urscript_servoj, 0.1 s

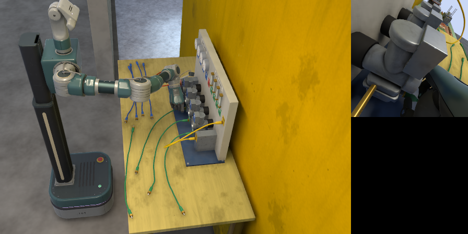R joints 89 13 -105 70 -113 103 -28, 632 -84 37, 18 -1 -98, -3 -100 0, 2, tips 19 34 106, 18 58 108, 6 45 62, -10 43 56, -22 42 51. Torso joints 623. Base. Camera 335 -1467 1295, 14 72 -68, 99 -15 5
servoj([1.5455, 0.2294, -1.8363, 1.2213, -1.9695, 1.7919, -0.4879])
rq_move(249)
set_thumb([0.019, 0.034, 0.106])
set_index([0.018, 0.058, 0.108])
set_middle([0.006, 0.045, 0.062])
set_ring([-0.010, 0.043, 0.056])
set_little([-0.022, 0.042, 0.051])
set_torso([0.623])
set_base([0.000, 0.000, 0.0000])

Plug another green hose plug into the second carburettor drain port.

servoj([1.5436, 0.2271, -1.8365, 1.2164, -1.9697, 1.7901, -0.4888])
rq_move(238)
set_thumb([0.019, 0.031, 0.106])
set_index([0.017, 0.061, 0.108])
set_ring([-0.010, 0.042, 0.056])
set_little([-0.021, 0.041, 0.051])
set_base([0.000, 0.000, 0.0002])
